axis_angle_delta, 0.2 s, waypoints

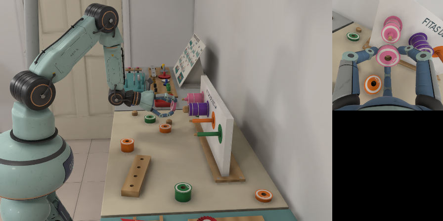R 507 272 129, 97 5 -22, 3 -100 -8, 52, tips 0 -33 146, 30 17 146, -30 17 146. Base. Camera 349 -1236 729, 8 92 -38, 100 -8 1

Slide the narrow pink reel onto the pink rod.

position: 0.2 1.0 1.6; rotation: -0.36 -0.92 -0.18 11.1; gripper: 3.7; thumb: 0.0 1.1 -0.4; index: -1.4 -0.9 -0.5; middle: 1.5 -0.8 -0.5
base: 0.0 0.0 0.0
